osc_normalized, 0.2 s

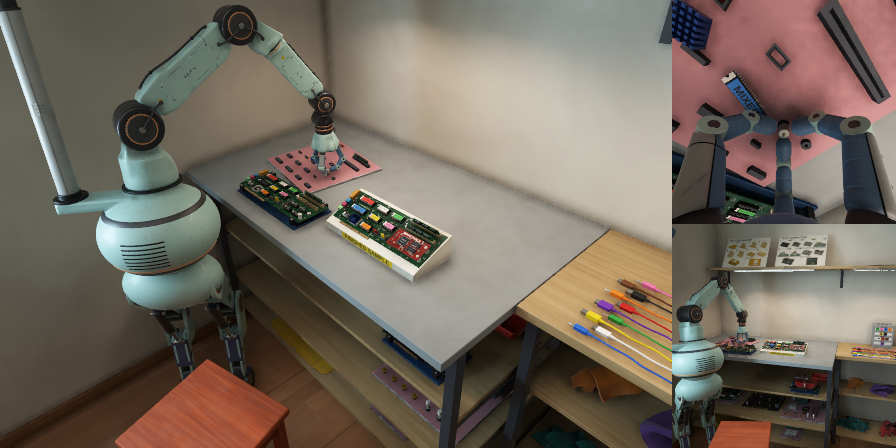R 203 -498 17, -1 0 -100, -75 -66 0, 18, tips 0 -17 133, 14 9 132, -15 8 132. Base. Camera -1304 -469 805, 83 -2 -55, -7 -100 -6

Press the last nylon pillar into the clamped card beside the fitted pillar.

[0.001, -0.002, -0.012, 0.000, 0.000, 0.000, 0.75, 0.000, 0.000, 0.000, 0.000, 0.000, 0.000, 0.000, 0.000, 0.000, 0.000, 0.000, 0.000]
